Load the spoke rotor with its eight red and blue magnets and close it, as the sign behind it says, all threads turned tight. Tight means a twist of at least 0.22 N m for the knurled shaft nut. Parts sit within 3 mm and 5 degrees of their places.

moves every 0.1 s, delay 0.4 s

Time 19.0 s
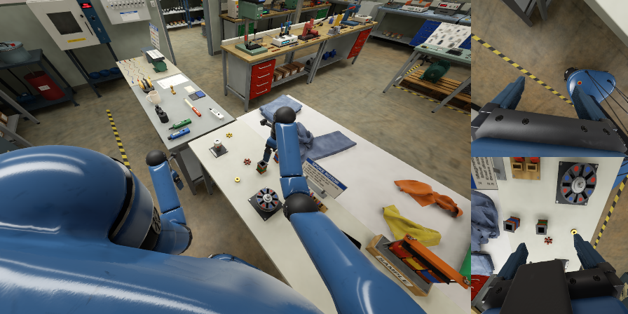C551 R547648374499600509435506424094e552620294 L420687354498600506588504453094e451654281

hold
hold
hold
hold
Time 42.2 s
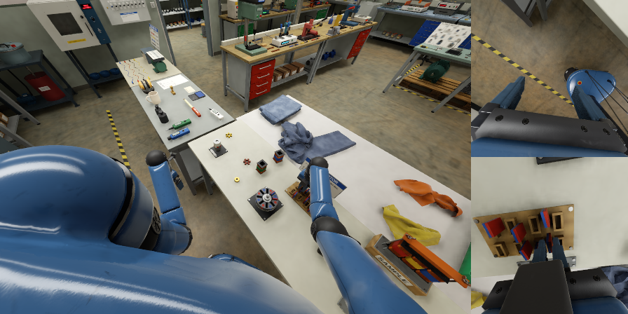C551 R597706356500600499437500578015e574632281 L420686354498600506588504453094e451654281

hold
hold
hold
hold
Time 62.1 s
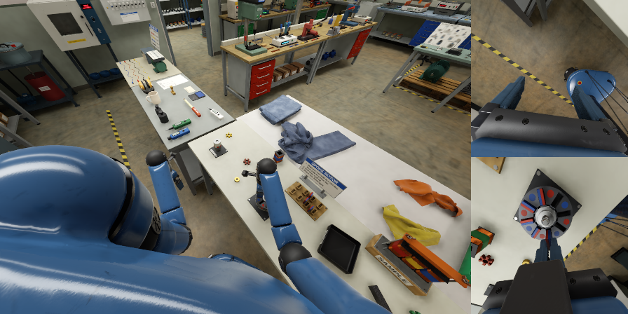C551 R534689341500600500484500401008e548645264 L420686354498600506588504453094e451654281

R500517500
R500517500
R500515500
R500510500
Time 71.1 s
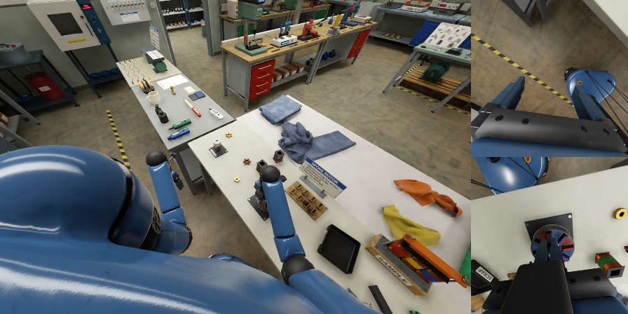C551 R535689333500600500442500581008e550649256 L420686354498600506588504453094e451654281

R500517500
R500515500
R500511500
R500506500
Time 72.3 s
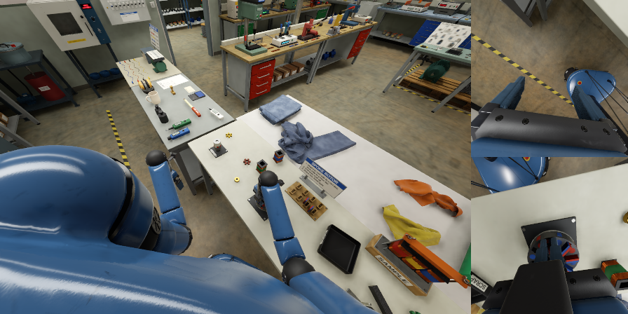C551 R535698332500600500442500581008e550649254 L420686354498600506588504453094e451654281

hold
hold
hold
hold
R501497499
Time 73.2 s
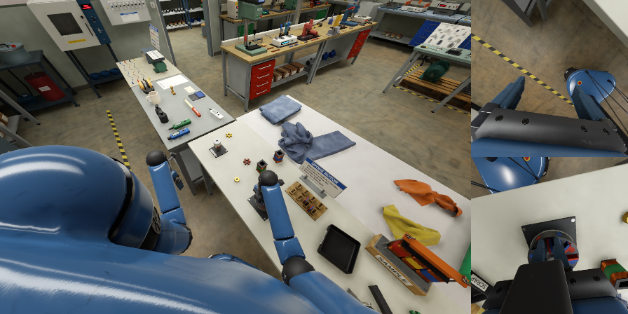C551 R535697333500600500442500582018e550649255 L420686354498600506588504453094e451654281

R523486502500550500500
R535495503500555500500
R546499504499557500500
R554500506500557500500
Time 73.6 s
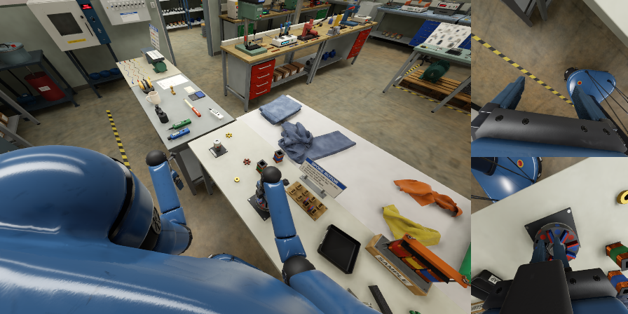C551 R539688333500600500474500597018e551649257 L420686354498600506588504453094e451654281

R559500506500557500500
R560500506500557500500
R560500506500556500500
R557500506500556500500
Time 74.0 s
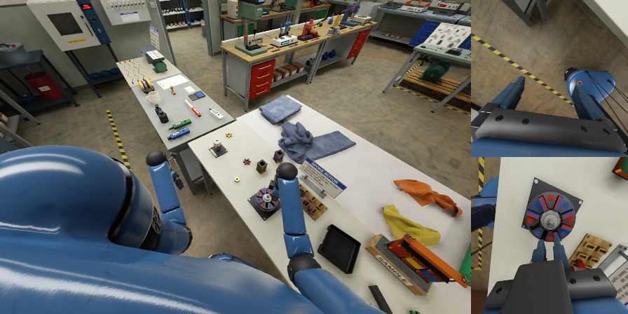C551 R558687335500600500556500583018e557648258 L420686354498600506588504453094e451654281

R550500506500557499500
R540501504499556499500
R529503503500555500500
R519508502500546500500
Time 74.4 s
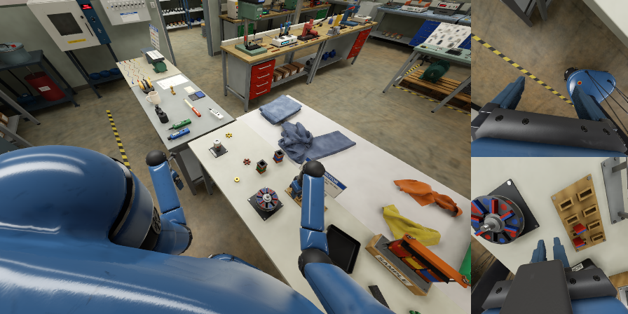C551 R587687338499600500600501500018e566646262 L420686354498600506588504453094e451654281

R510517500500532499500
R504522500500519499500
R501522500
R500517500
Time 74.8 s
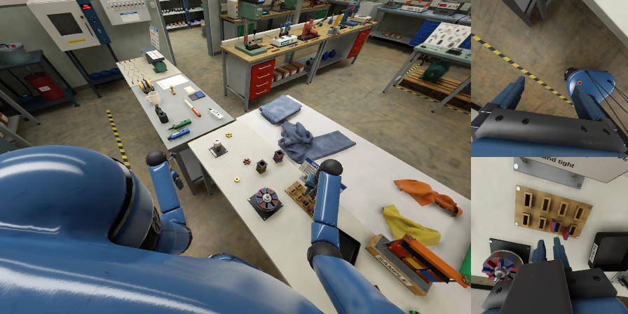C551 R598689339499600500577501437018e571644265 L420686354498600506588504453094e451654281

R499509500
R499503500
hold
hold
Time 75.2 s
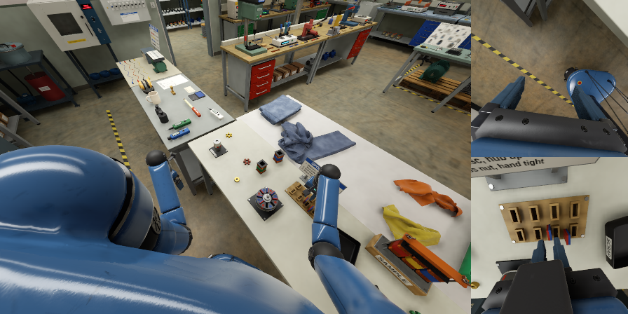C551 R599698339500600500565500424018e572644264 L420686354498600506588504453094e451654281

R500502500500501500500
R500506499
R501511499
R500515499
R500513500
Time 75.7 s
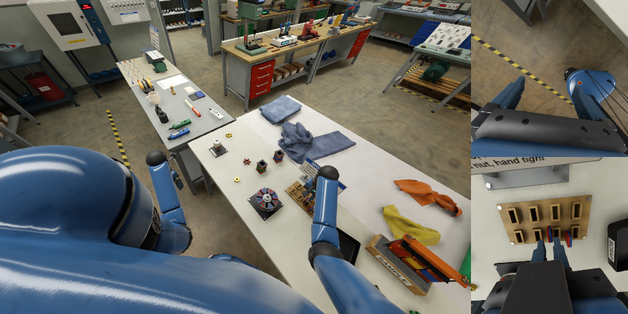C551 R599699339500600500566500424018e572644264 L420686354498600506588504453094e451654281

R500508500
R500503500
hold
R500500500500501500482
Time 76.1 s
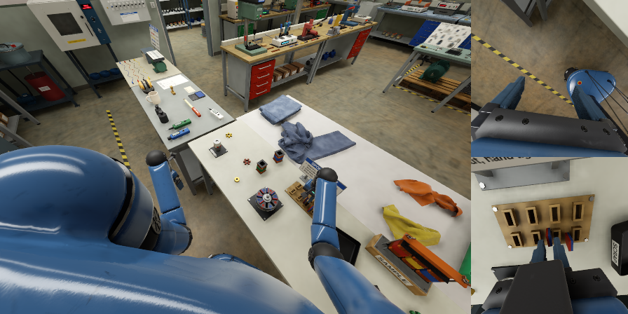C551 R599704339500600500565500424018e572644264 L420686354498600506588504453094e451654281

hold
hold
hold
hold
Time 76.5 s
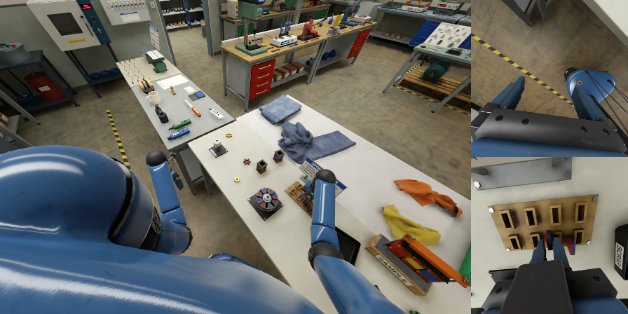C551 R599706339500600500565500424018e572644264 L420686354498600506588504453094e451654281

hold
hold
hold
R500494499
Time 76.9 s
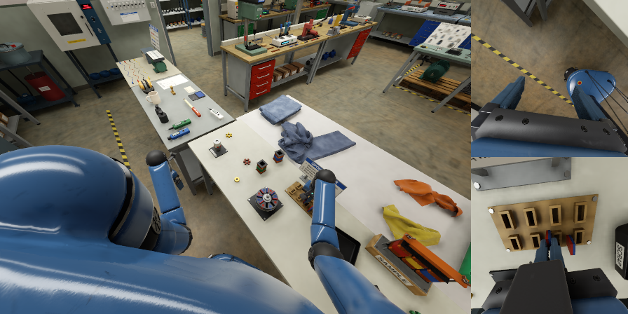C551 R599706339500600500564500423008e572644264 L420686354498600506588504453094e451654281

R500487499
R499474500
R497463500500499500500
R489461498500497500500
R478466495500494500500
R461479492500488500500
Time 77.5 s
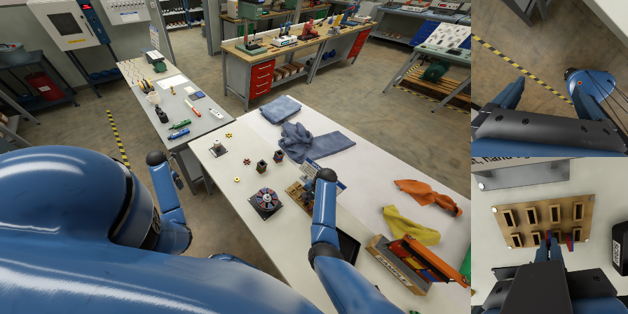C551 R599700339500600500564500423008e571644264 L420686354498600506588504453094e451654281

R447492490500482500500
R440499488499477500500
R438500487499473501500
R438500488500473501500
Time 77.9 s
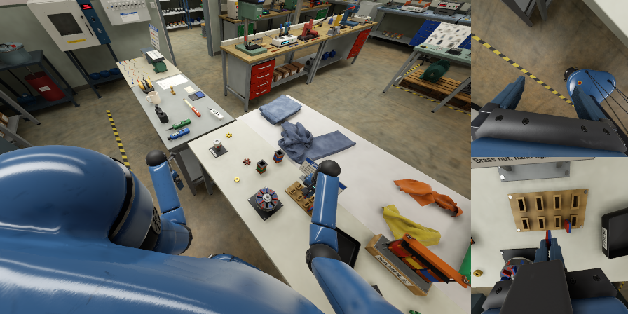C551 R589686337500600501572500431008e567646262 L420686354498600506588504453094e451654281

R439500488500476501500
R447500489500481500500
R457500492500487500500
R473501495500493501500
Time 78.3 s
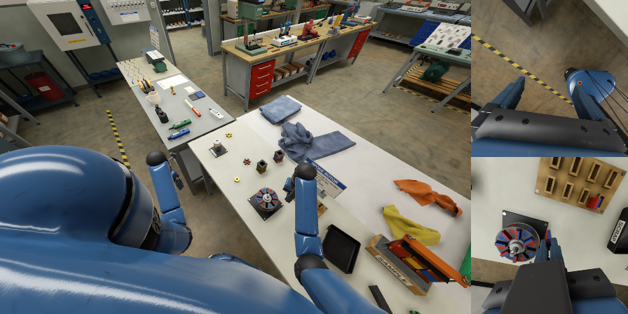C551 R562685332500600500593500462008e558649255 L420686354498600506588504453094e451654281

R488502498500497501500
R497505500
R500508501
R501507500
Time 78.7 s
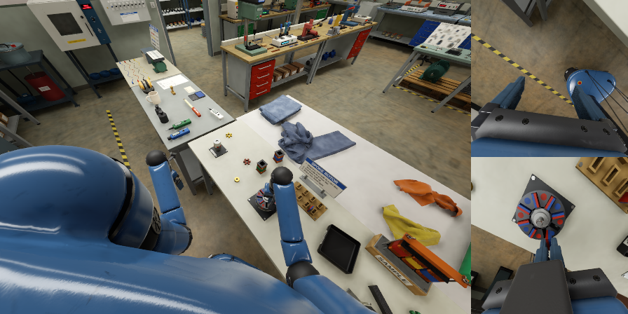C551 R544685328500600500598500482008e553650252 L420686354498600506588504453094e451654281

R501504500
R500501500
hold
hold
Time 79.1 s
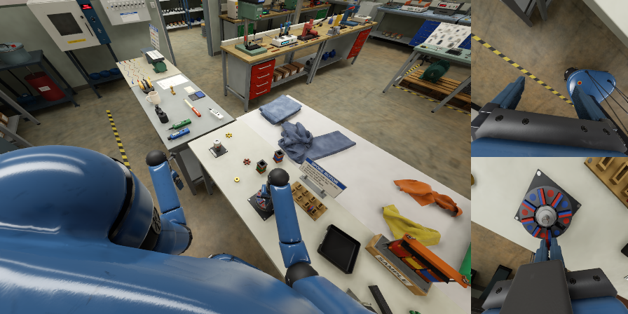C551 R542688328500600500599500483008e552651252 L420686354498600506588504453094e451654281

hold
R500501500
R500503500
R500507500
R500512500
R500515500
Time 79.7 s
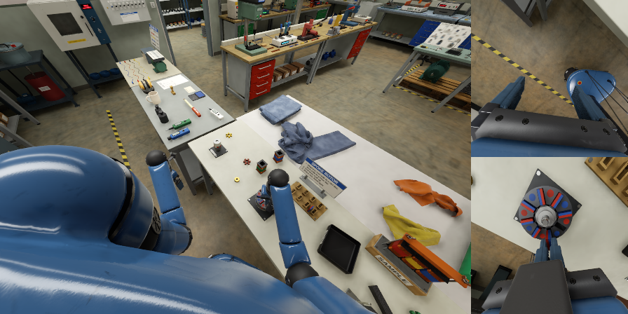C551 R543689328500600500599500483008e552651252 L420686354498600506588504453094e451654281

R500516500
R500516500
R500515500
R500510500
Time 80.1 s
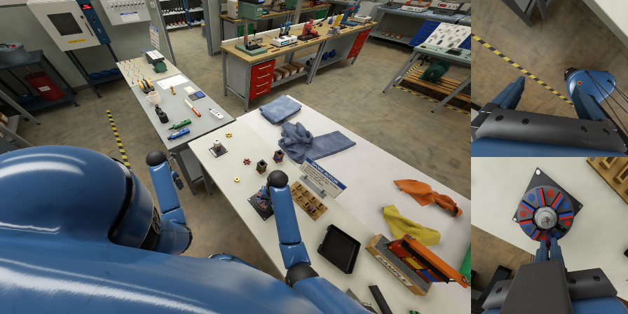C551 R543693329500600500599500483008e553651251 L420686354498600506588504453094e451654281

R500506500
R500503500
R500499500
hold
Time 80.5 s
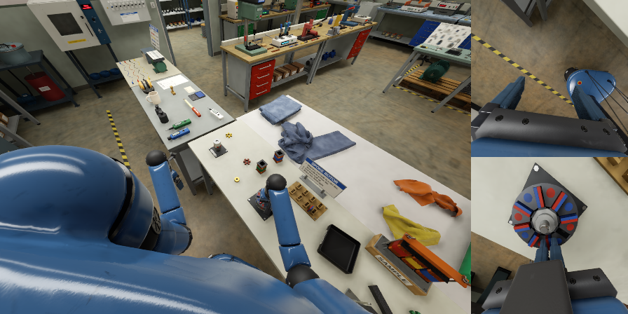C551 R543698329500600500599500483008e553651250 L420686354498600506588504453094e451654281

R500498500
hold
hold
R500499500500499500510
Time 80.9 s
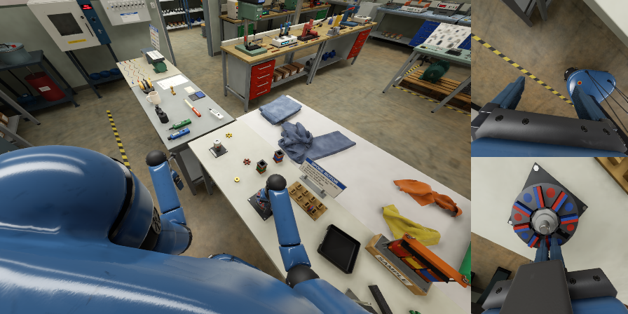C551 R543698328500600500599500483008e553651250 L420686354498600506588504453094e451654281

hold
hold
hold
R500497500
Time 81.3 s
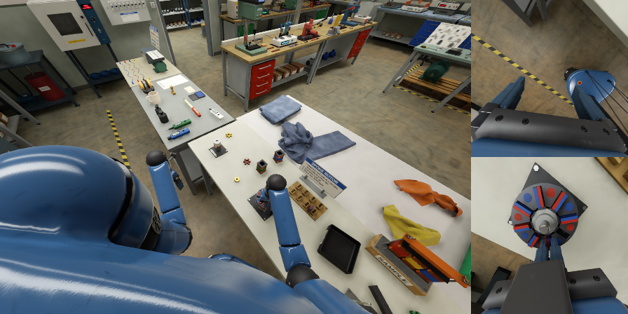C551 R543698329500600500599500484008e553651250 L420686354498600506588504453094e451654281

R500493499
R500491499
R501491500500501500500
R510493500500503500500
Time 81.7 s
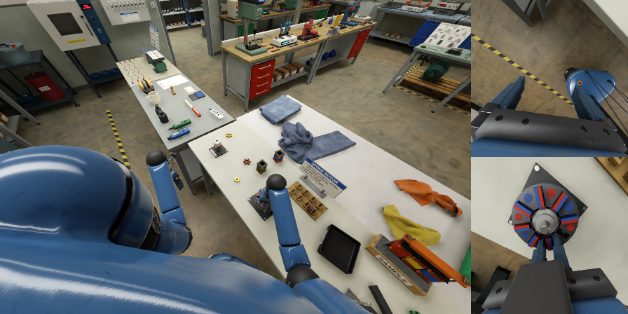C551 R543697329500600500599500484018e553651250 L420686354498600506588504453094e451654281

R523497500500506500500
R538499500500511500500
R552500501500517500500
R560500501500523500500
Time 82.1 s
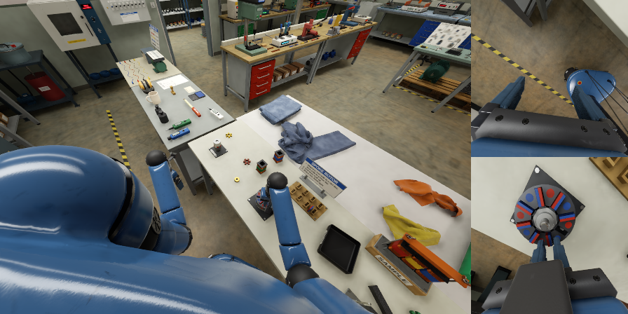C551 R545694328500600500598500482018e553651251 L420686354498600506588504453094e451654281

R563500501500528500500
R564500501500529499500
R563500500500527499500
R559499500500523499500
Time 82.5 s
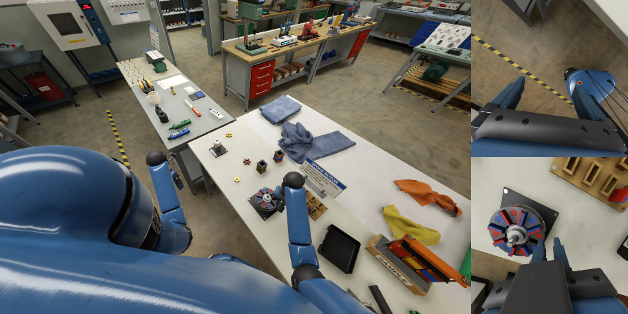C551 R565694329499600500591501458018e559651251 L420686354498600506588504453094e451654281

R551500500500517499500
R537502501500511500500
R521505501500506500500
R508509500
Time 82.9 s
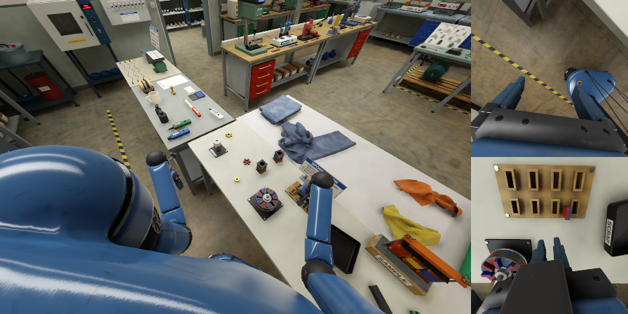C551 R593694329500600500567501426018e567649254 L420686354498600506588504453094e451654281

R501511500
R499509500
R500505500
hold
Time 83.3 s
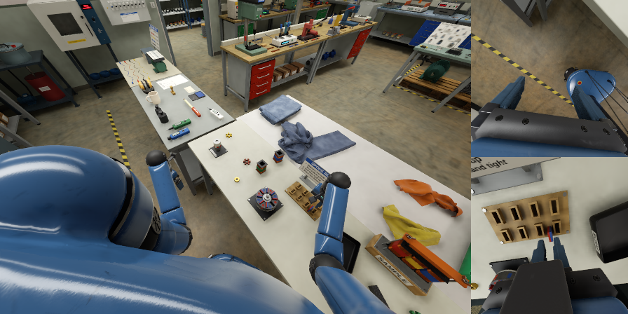C551 R604696329499600500558501419018e571648256 L420686354498600506588504453094e451654281

hold
hold
R499502499
R499506499500499500500
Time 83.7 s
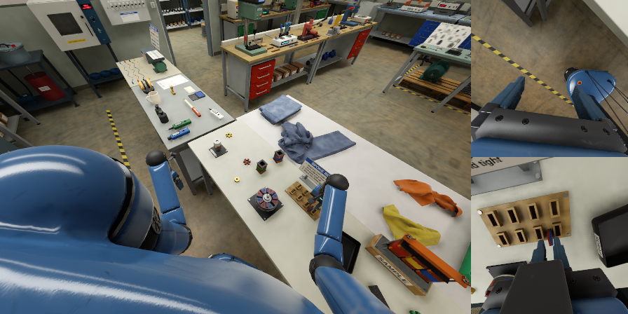C551 R604699329500600500559500419018e571648256 L420686354498600506588504453094e451654281

R499512499
R500515499500499500500
R500513500
R501508500
R500503500
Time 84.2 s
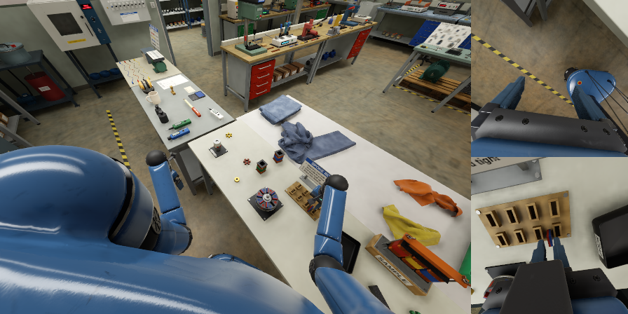C551 R604701329500600500559500419018e571648256 L420686354498600506588504453094e451654281

hold
R500499500500500499482
hold
R500500500500500500500
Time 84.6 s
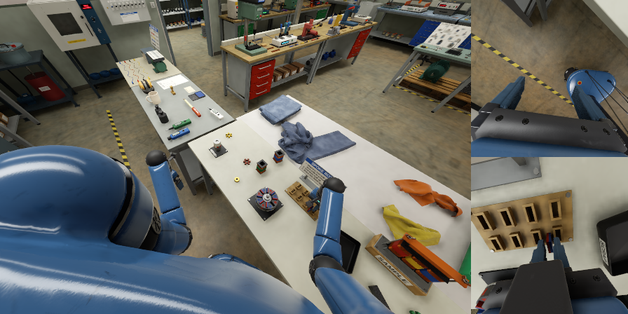C551 R604706329500600500560500420018e571648256 L420686354498600506588504453094e451654281

hold
hold
hold
hold
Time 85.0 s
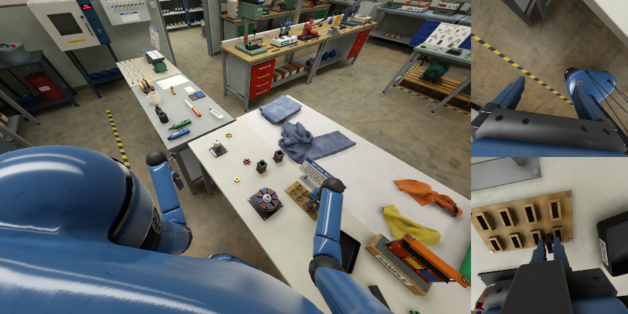C551 R604706329500600500560500420018e571648256 L420686354498600506588504453094e451654281

hold
R500495500
R500487500
R499474500
R497463500500502500500
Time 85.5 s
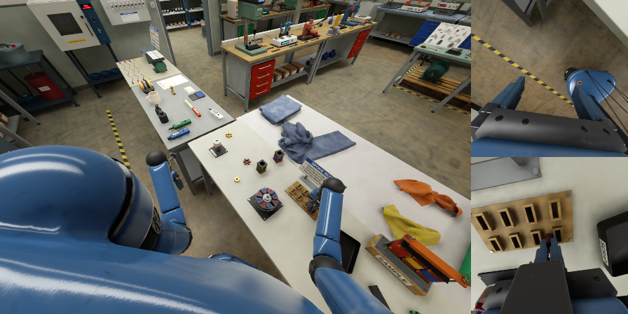C551 R604706329500600500560500420008e571648256 L420686354498600506588504453094e451654281

R489461500500509500500
R477466500499519500500
R462480500499532500500
R451492501500542501500
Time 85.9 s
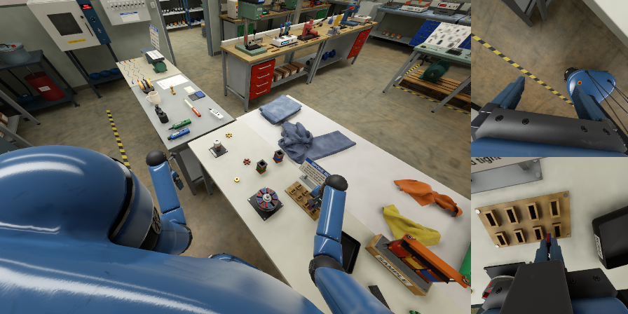C551 R603695329500600500559500419008e571648256 L420686354498600506588504453094e451654281

R447498501500546501500
R447499502500547500500
R447500501500548500500
R448500501501547501500
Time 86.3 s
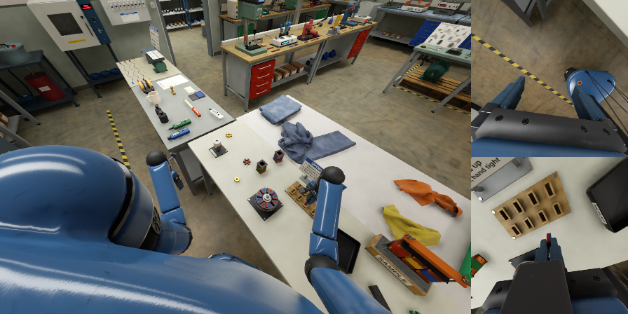C551 R585685329500600500509500400008e566649255 L420686354498600506588504453094e451654281

R450500501501545501500
R459500501500536500500
R470501501500526500500
R485502501500514501500
